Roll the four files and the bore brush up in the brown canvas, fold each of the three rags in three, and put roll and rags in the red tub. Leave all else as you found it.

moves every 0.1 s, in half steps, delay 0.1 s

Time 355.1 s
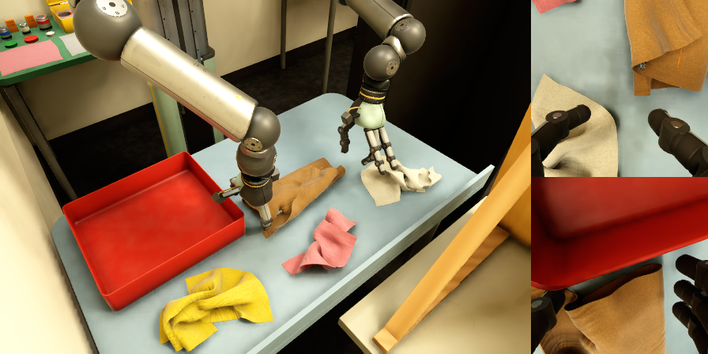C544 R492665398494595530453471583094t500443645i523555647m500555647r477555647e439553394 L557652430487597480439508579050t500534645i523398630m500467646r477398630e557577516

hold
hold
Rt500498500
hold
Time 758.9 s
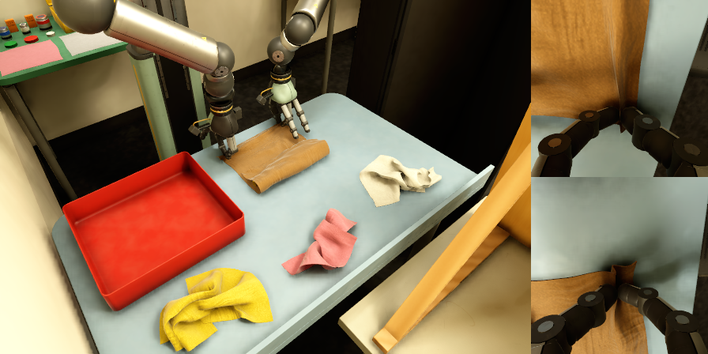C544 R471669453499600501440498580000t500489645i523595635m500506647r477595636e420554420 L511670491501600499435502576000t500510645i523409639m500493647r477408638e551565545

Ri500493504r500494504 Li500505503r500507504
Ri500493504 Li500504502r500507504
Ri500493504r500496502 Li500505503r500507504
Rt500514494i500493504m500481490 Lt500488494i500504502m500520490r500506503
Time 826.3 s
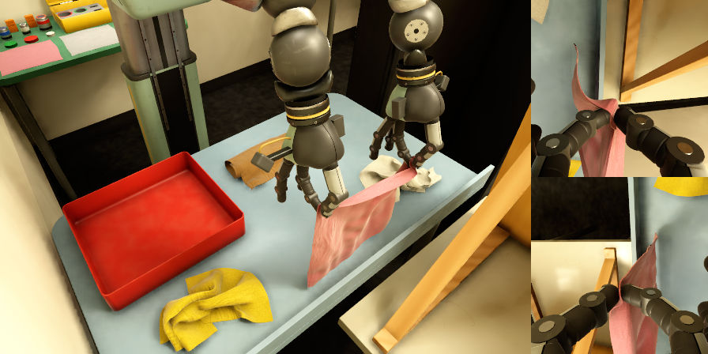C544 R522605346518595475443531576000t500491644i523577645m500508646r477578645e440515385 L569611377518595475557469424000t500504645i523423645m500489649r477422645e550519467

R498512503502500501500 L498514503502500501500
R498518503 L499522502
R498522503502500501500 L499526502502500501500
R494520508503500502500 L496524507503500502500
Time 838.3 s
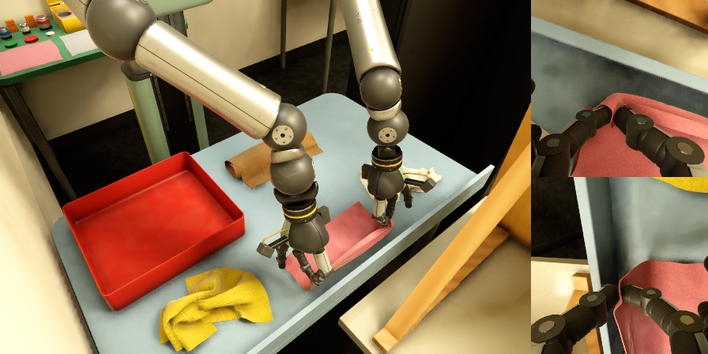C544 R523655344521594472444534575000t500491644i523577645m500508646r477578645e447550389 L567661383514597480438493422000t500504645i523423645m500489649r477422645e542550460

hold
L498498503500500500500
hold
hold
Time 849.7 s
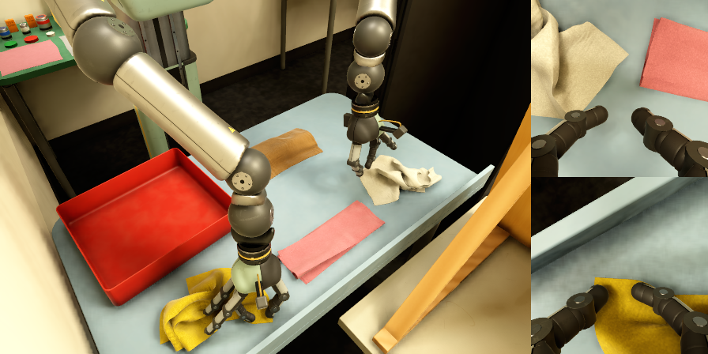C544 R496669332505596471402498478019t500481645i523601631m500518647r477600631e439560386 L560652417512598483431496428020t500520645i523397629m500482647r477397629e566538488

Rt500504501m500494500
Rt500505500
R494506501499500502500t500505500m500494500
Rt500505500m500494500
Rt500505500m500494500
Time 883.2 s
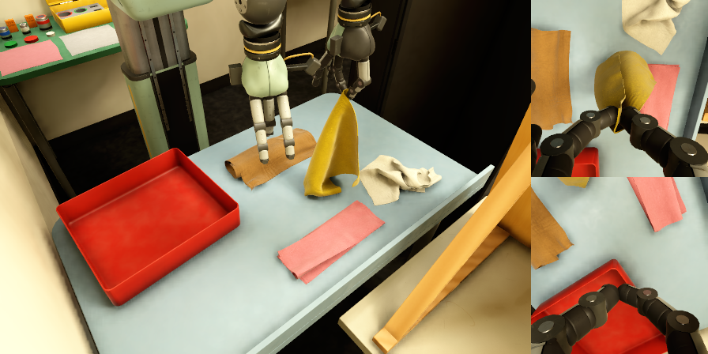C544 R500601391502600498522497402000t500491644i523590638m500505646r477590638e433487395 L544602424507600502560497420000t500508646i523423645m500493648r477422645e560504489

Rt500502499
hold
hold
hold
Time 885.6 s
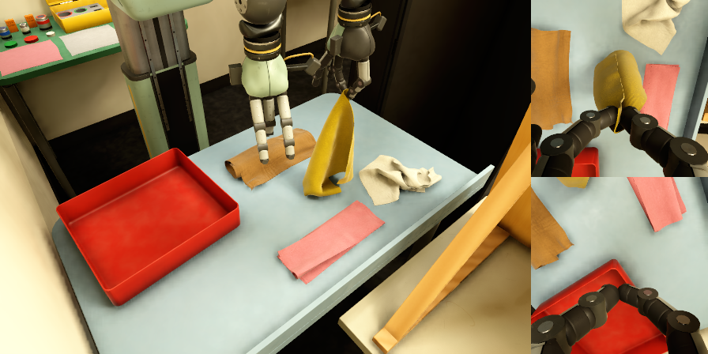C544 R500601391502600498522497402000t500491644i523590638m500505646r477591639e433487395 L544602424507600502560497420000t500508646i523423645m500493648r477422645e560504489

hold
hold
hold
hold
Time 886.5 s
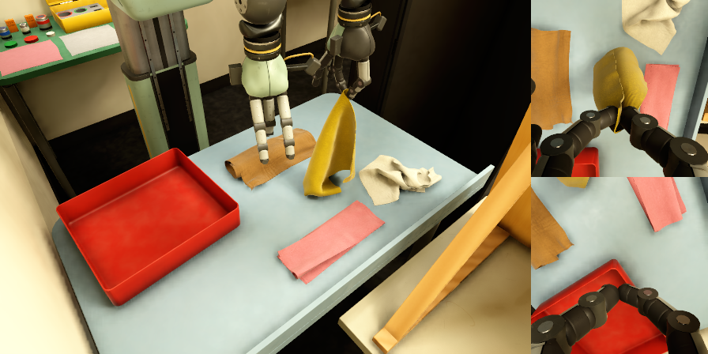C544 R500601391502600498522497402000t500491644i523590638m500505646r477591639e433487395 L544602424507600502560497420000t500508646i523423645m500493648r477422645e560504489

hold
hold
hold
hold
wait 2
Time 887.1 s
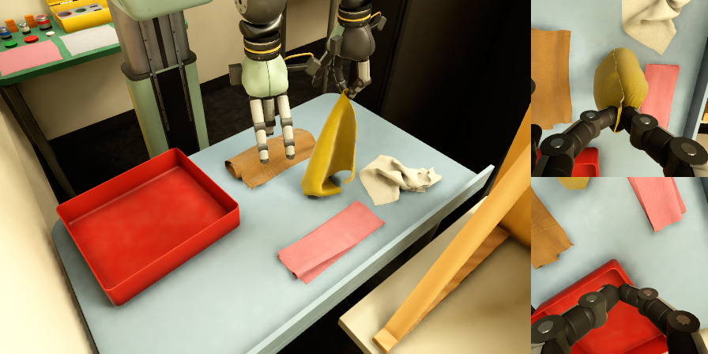C544 R500601391502600498522497402000t500491644i523590638m500505646r477591639e433487395 L544602424507600502560497420000t500508646i523423645m500493648r477422645e560504489

Rt500501499
hold
hold
Rt500502499
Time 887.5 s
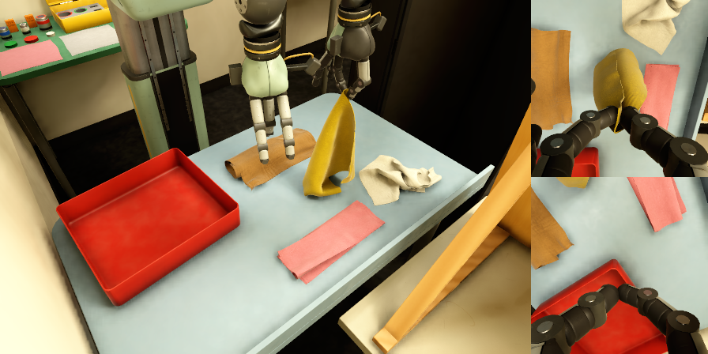C544 R500601391502600498522497402000t500491644i523590638m500505646r477591639e433487395 L544602424507600502560497420000t500508646i523423645m500493648r477422645e560504489

hold
hold
hold
hold
R497500501498504499500 L497496501
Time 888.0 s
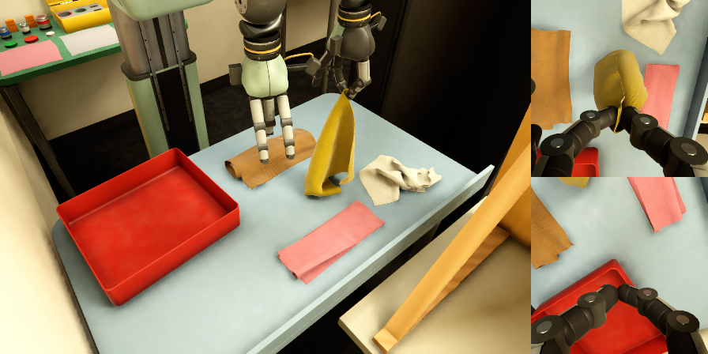C544 R500601391502600498522497402000t500490644i523590638m500505646r477591639e433487395 L544602424507600502560497420000t500508646i523423645m500493648r477422645e560504489

R497500501498508499500 L497494501500502500500
R497500501501510498500 L497494501e493492496
R499500502501514498500 L498494499498502499500
R499500502501518498500i500501500 L498492499498502499500
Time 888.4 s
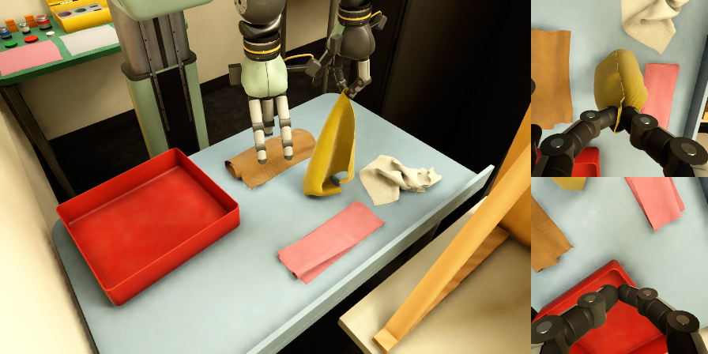C544 R500601391502600497517497401000t500490644i523590638m500505646r477591639e432488395 L544602424507600501559497419000t500508646i523423645m500493648r477422645e559503489

R499502502502520497500t500501500i500504498m500499499r500503498 L498490499500504500500
R497502501502522497500t500498500i500508494m500504500r500508494 L500490500
R497502501504524498500t500495501i500510492m500508501r500511492 L501488498500504500500
R497502501504528498500m500506501r500509492 L499488497500506500500
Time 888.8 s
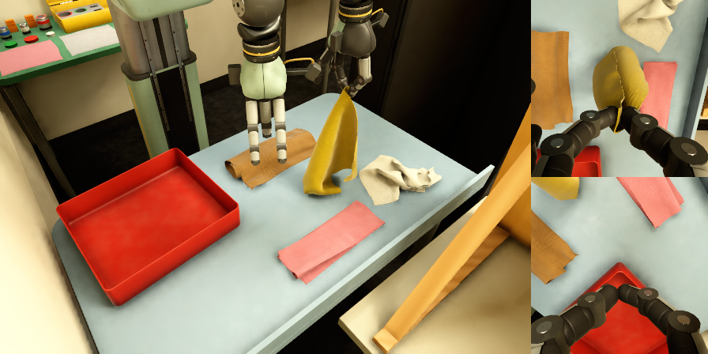C544 R500602391504600498502498400000t500490644i523594636m500506646r477593637e431489393 L544600423508600501557496418000t500508646i523423645m500493648r477422645e559502489

R497502501502530497500m500505500 L498486499500506500500
R499504502502530497500t500499500i500502498m500502500 L498486499500504500500
R499504502504532498500m500501500e490530475 L499486497499504502500
R498504499505534496500r500501500 L499486497499506502500
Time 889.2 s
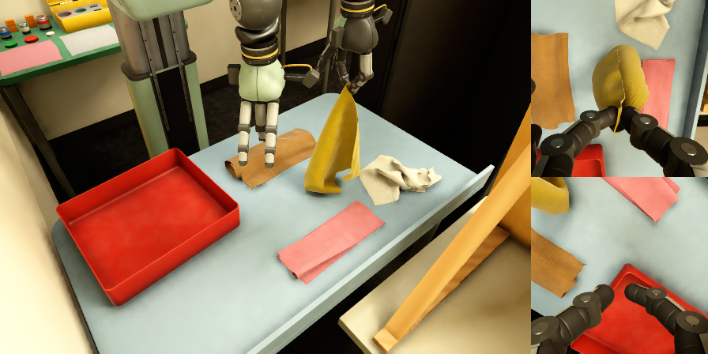C544 R500602391506600500480501402008t500486645i523602630m500512647r477602629e430492390 L545598423507600501554496416000t500508646i523423645m500493648r477422645e558501489

R499504497505534496500 L499486497500506500500
R497504501505534496500t500499500 L499486497500506500500
R497504501505534496500 L500486500500508500500
R497504501507536497500 L500484500498508499500
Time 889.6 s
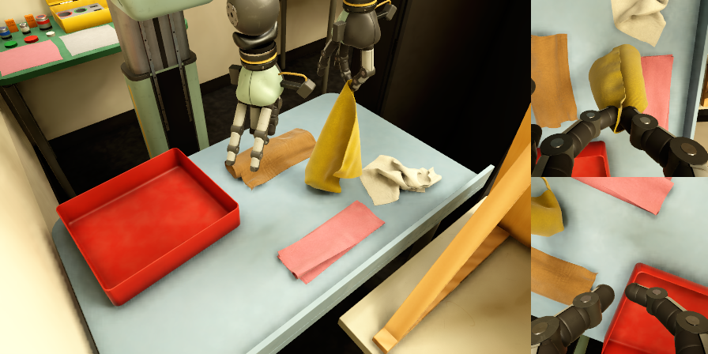C544 R501604391508600502456505411008t500486645i523602629m500513647r477603629e427497386 L545595422507600500550497414000t500508646i523423645m500493648r477422645e558499490

R499504502507536497500 L499484497498506499500
R500504500507534497500 L499486497500506500500
R500504500507534497500 L499486497499508502500
R498506499507532497500 L498488499499508502500
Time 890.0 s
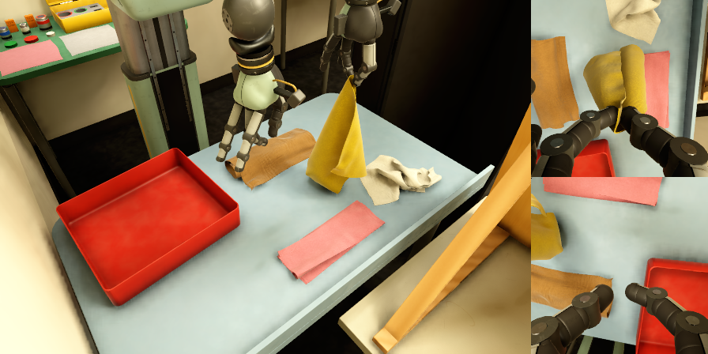C544 R501605391511599504434510426009t500485645i523602629m500513647r477603629e424501383 L546592421507600499545496411000t500508646i523423645m500493648r477422645e558498491

R497506501507532497500 L500488500500508500500
R499504502507532497500t500499500m500501499 L500488500500508500500
R498504499507530497500 L497488501500508500500
R498504499507528497500m500501500 L497488501500508500500
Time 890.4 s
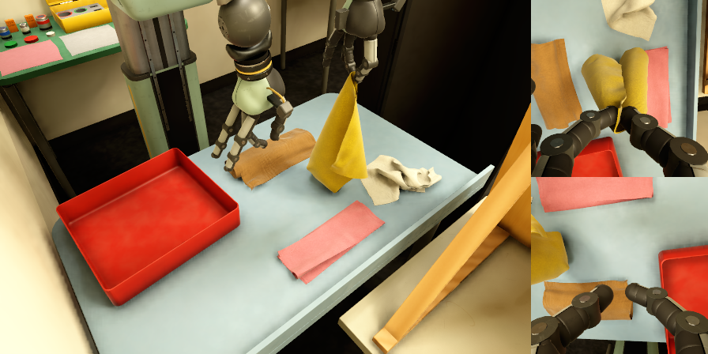C544 R501606391514599506418515445009t500485645i523602629m500513647r477603629e422504380 L546590420506600498540496408000t500508646i523423645m500493648r477422645e557497491

R499506502508526498500 L499488502500508500500
R499508502509526497500t500499500m500501500 L500490500500510500500
R500508500511528495500m500501500 L500490500500512500500
R502510501511528495500 L497490501500512500500
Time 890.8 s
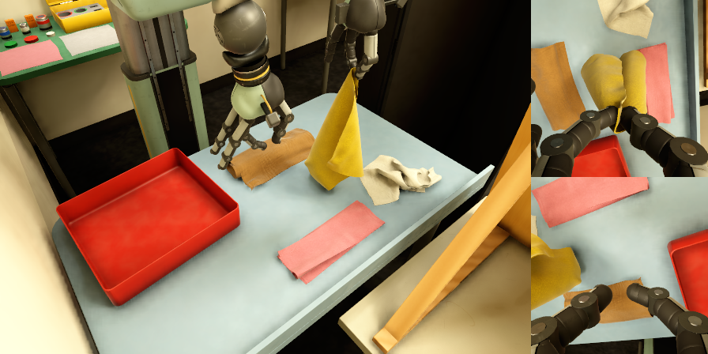C544 R501608390517598509410519462011t500485645i523602629m500514647r477603629e419508378 L546588420506600498535496406000t500508646i523423645m500493648r477422645e557496492

R502510501512528493500 L497490501498514499500
R501512503514530493500t500499500m500501500 L499490502498516499500
R502512504514530493500 L499488502500516500500
R502514504516530494500t500499500m500501500 L499488502500518500500
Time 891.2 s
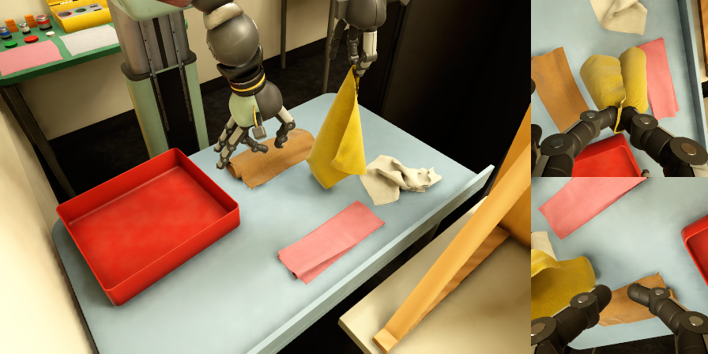C544 R502610390524596514404526487013t500484645i523602629m500515646r477603629e414514375 L546586420506600497523495403000t500508646i523423645m500493648r477422645e557494493

R503516502517530492500 L499488502500518500500
R503516502520530492500 L499490502500520500500
R502516504520530492500e473532490 L497490501501520498500
R502516504520530492500t500499500m500501500 L499490502501520498500
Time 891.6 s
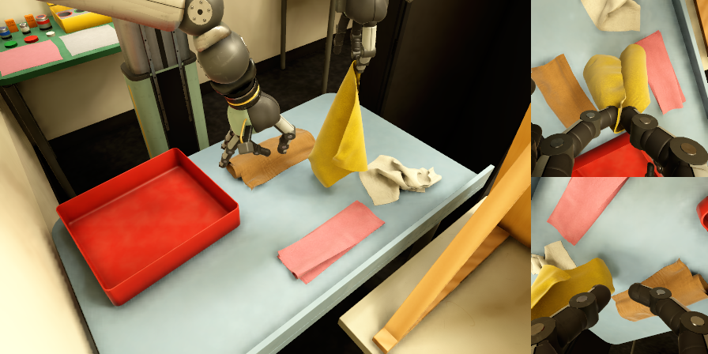C544 R504614391533592520406531513014t500483645i523602629m500515646r477603629e409521372 L546584420505600496510496401000t500508646i523423645m500493648r477422645e556493494

R504516505522528493500 L499488502500520500500
R505518503523528494500 L499488502500520500500
R505518503523528494500 L499490502500522500500
R505518503522526493500t500499500m500501500 L499492502500522500500e492490497
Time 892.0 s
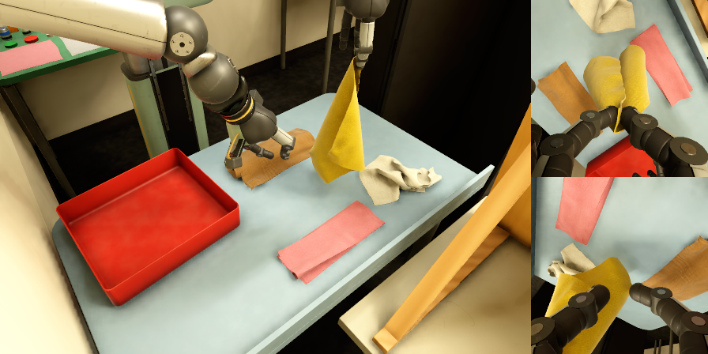C544 R505618391542587526413531539016t500482645i523602629m500516647r477603629e403529370 L546582420505600496494496400000t500508646i523423645m500493648r477422645e556492494

R503516502521524494500 L499490502501520498500
R504516505522524495500 L499490502501520498500
R504516505523522494500 L499490502500520500500
R504516505523520494500t500499500 L499492502500518500500
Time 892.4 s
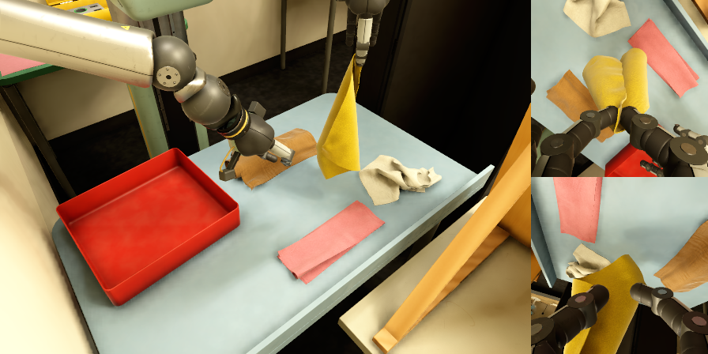C544 R506622392551580531424526559017t500482645i523602629m500517647r477603629e398537369 L546580419505600496478497402000t500508646i523423645m500493648r477422645e554489495

R505514503522520495500 L501492503498516499500
R504514505519518496500t500499500m500501500 L499492502498516499500
R504514505519516496500 L499492502500516500500
R502512504518514498500 L499494502500514500500
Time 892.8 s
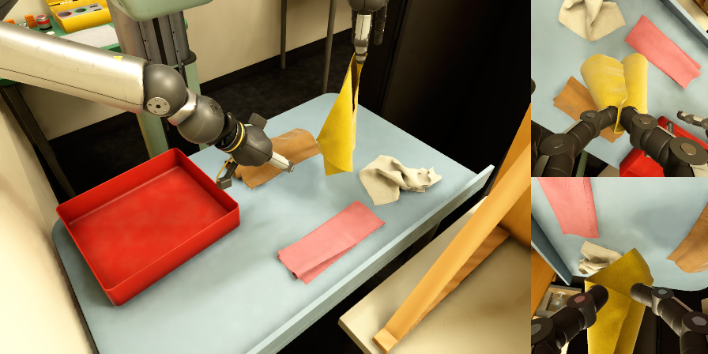C544 R508625392559573536434517573018t500481645i523602629m500517647r477603629e394545369 L547579419504600494465496406000t500508646i523423645m500493648r477422645e554488496

R502510504516512498500 L499494502501512498500
R501510503514510497500t500499500m500501500 L499494502501512498500
R499506502511508498500 L497494501500510500500
R497504501508506498500t500499500 L497496501500506500500
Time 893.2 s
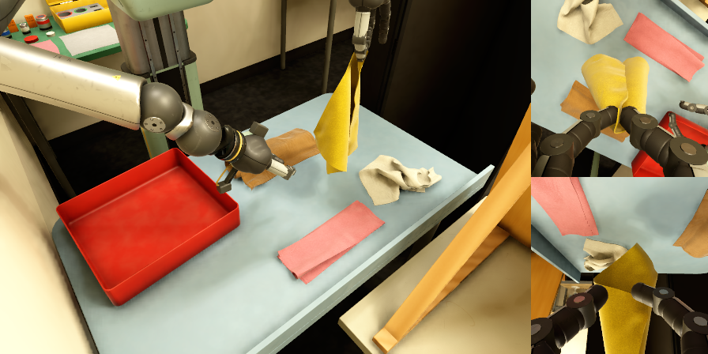C544 R509627393563568538441509580019t500481645i523602629m500518647r477603629e392550370 L547578419504600495457497410000t500508646i523423645m500493648r477422645e553487496

R497502501507504497500t500499500 L494496501500504500500
R497502501
R496502499503502499500 L494498498500502500500
L494498498
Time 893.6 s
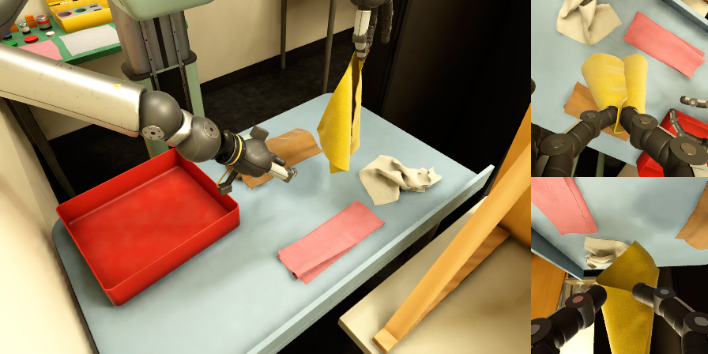C544 R510628394565564540444505583021t500480645i523602629m500519647r477603629e391552371 L547577420504600494453497412000t500508646i523423645m500493648r477422645e554487496

hold
R494498498
hold
hold
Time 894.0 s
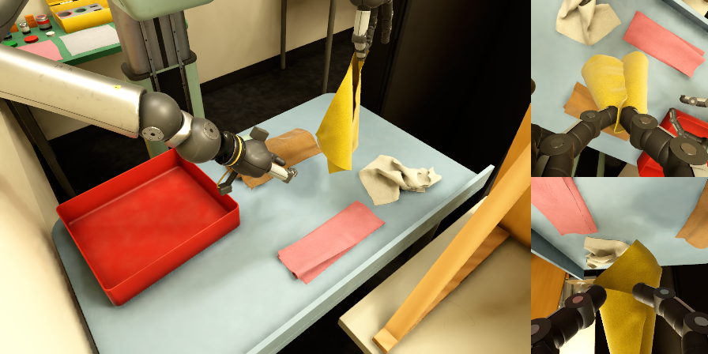C544 R510629394565564540445504583021t500479645i523602629m500519647r477603629e391552371 L547577420503600494452497412000t500508646i523423645m500493648r477422645e554487496

hold
L492496497
hold
hold
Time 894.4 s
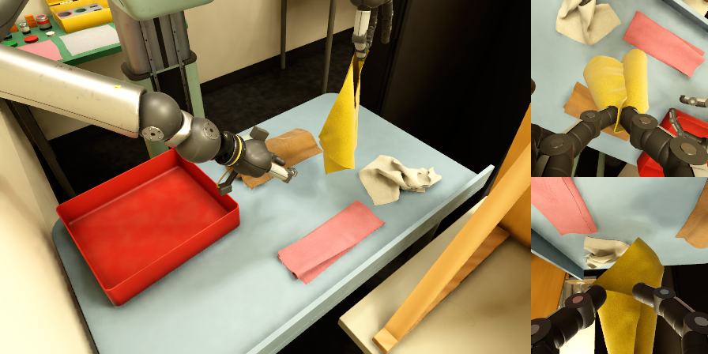C544 R510629394565564540445504583021t500479645i523602629m500519647r477603629e391552371 L547577420503600494453497412000t500508646i523423645m500493648r477422645e553487496

hold
hold
hold
hold
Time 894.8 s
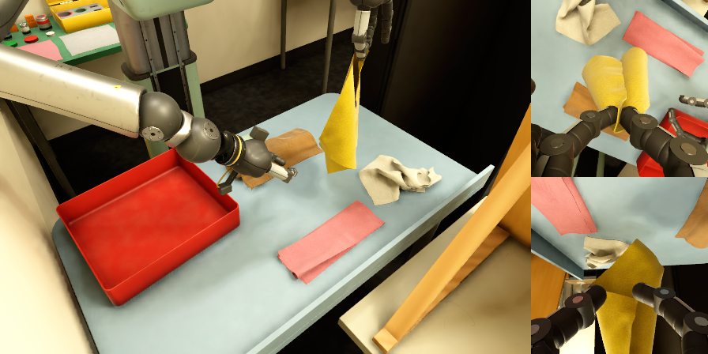C544 R510629394565564540445504583021t500479645i523602629m500519647r477603629e391552371 L547577419503600494453497412000t500508646i523423645m500493648r477422645e553487496

hold
hold
hold
hold
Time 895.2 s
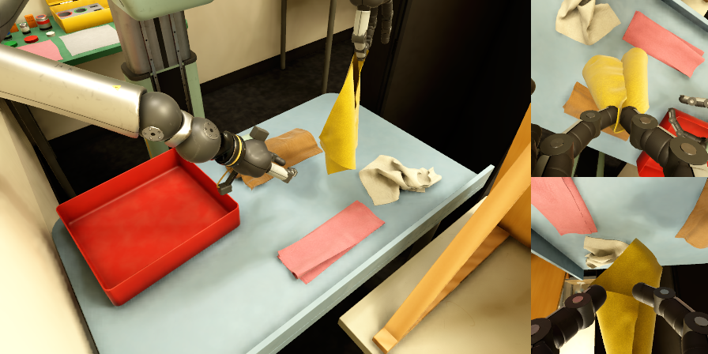C544 R510629394565564540445504583021t500479645i523602629m500519647r477603629e391552371 L547577419503600494453497412000t500508646i523423645m500493648r477422645e553487496

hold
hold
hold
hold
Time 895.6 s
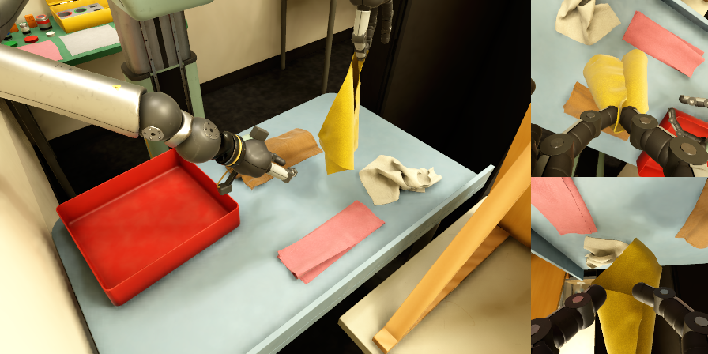C544 R510629394565564540445504583021t500479645i523602629m500519647r477603629e391552371 L547577419503600494453497412000t500508646i523423645m500493648r477422645e553487496

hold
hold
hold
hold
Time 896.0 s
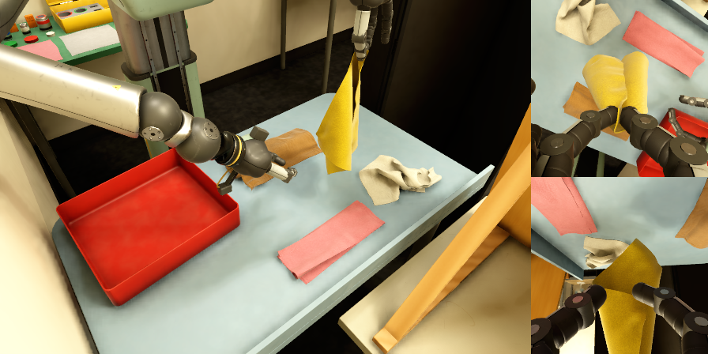C544 R510629394565564540445504583021t500479645i523602629m500519647r477603629e391552371 L547577419503600494453497412000t500508646i523423645m500493648r477422645e553487496

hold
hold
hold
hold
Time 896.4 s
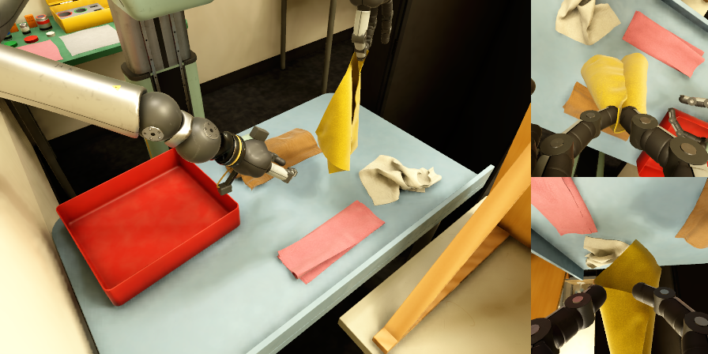C544 R510629394565564540445504583021t500479645i523602629m500519647r477603629e391552371 L547577419503600494453497412000t500508646i523423645m500493648r477422645e553487496

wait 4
L493496500499498497500
R494498498500502500500 L493496500499496497500
R496498499500504500500 L496496499500492500500
R494498501500504500500 L496498499499486502500
R495498504500504500500 L496496499499482502500
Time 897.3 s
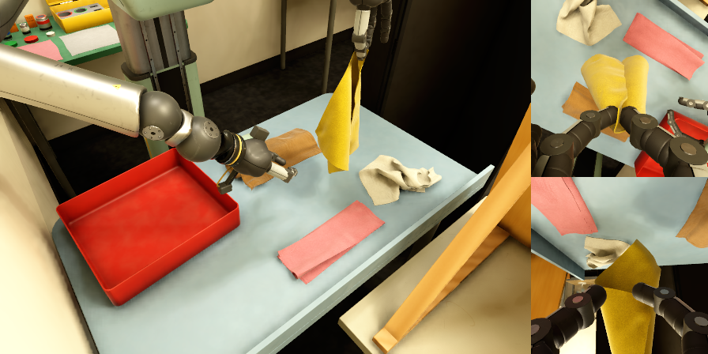C544 R510628394565564540445504584021t500479645i523602629m500519647r477603629e391552371 L547577419504600494454497411000t500508646i523423645m500493648r477422645e553487496

R495496504500506500500 L496496499500480500500
R494494506499508502500 L496494499500476500500
R492496504501510503500 L495494497499474502500
R494496506502510501500 L495494497499472502500
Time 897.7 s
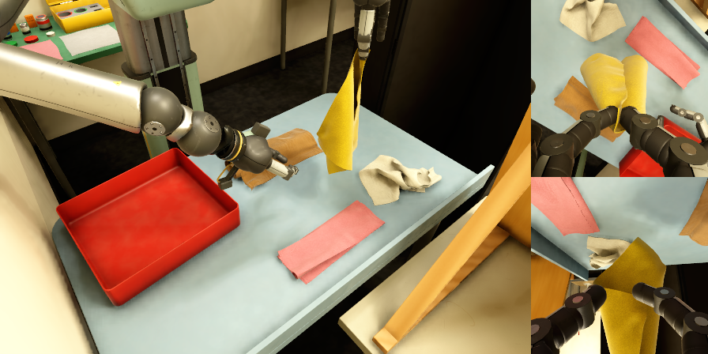C544 R511628395567565537449504586021t500479645i523602629m500519647r477603629e390552371 L548577420504600494470496405000t500508646i523423645m500493648r477422645e554488496

R495496504502510501500 L497496498500468500500
R494496506500510500500 L495494497500466500500
R494496506500510500500 L493494496499466502500e500502500
R491498506502512501500 L495496497499466502500e496494502
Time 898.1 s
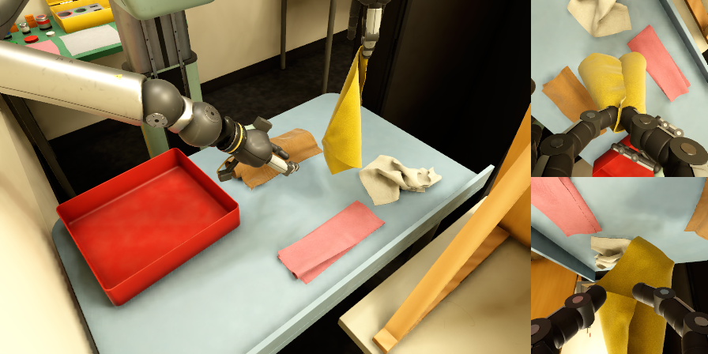C544 R511627397568566533454503589021t500479645i523602629m500519647r477603629e389553371 L549576420504600494490495401000t500508646i523423645m500493648r477422645e555489495

R491496506502512501500 L495494497499464502500e493490503
R492496504502512501500 L496494495499464502500
R492496504502510501500e510498499 L494494494499464502500
R494496506502510501500e510498499 L494494494499464502500
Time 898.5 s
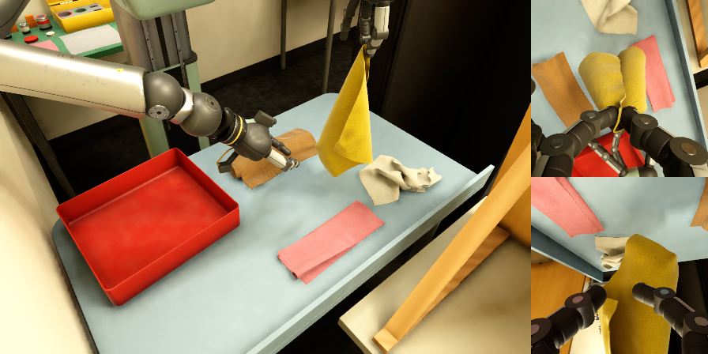C544 R512626400570566527463502593021t500479645i523602629m500519647r477603629e389554371 L550576420504600494520493402000t500508646i523423645m500493648r477422645e554488496

R496494502500512500500e510498499 L496494495500466500500
R494496501500512500500 L498496496500466500500
R496496502501510498500 L497498493499468502500
R497498501503510499500 L498498492499470502500e499494504
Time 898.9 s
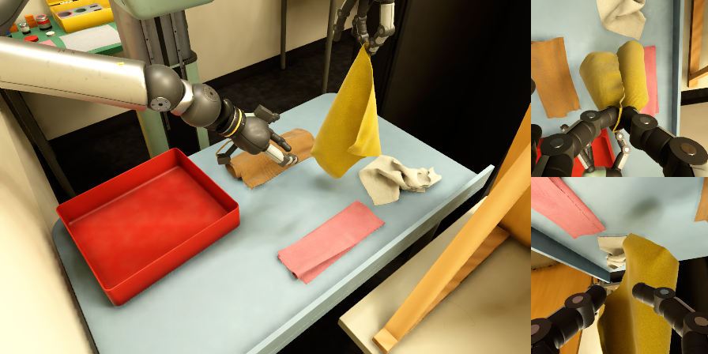C544 R512626402571567522469501595021t500479645i523602629m500519647r477603629e389554371 L550575420504600494542493410000t500508646i523423645m500493648r477422645e554489495

R496500502502508501500 L496498492500472500500e492486504
R496498502502508501500 L496496495500476500500e495492504
R496498502500506500500 L497496498499478502500
R496498502500506500500 L498498496499482502500
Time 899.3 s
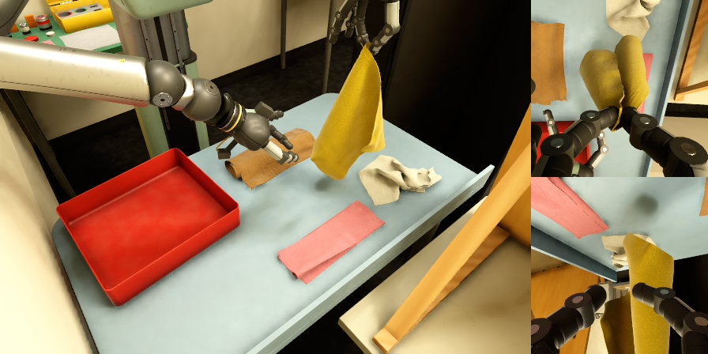C544 R513625403572567517476500597021t500479645i523602629m500519647r477603629e389554371 L551575420504600494563493423000t500508646i523423645m500494648r477422645e553487495

R496498502 L496498495500486500500
R497498501501504498500 L495498497500490500500
L497498498500494500500
hold
